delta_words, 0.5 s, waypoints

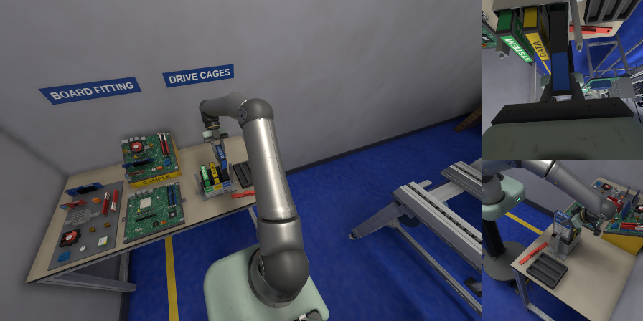R -95 542 516, 25 69 -67, 94 0 35, 26. Camera 783, 0 75 67, 100 0 0

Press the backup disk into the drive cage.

R down 14 away 1 tipaway 0 close 26
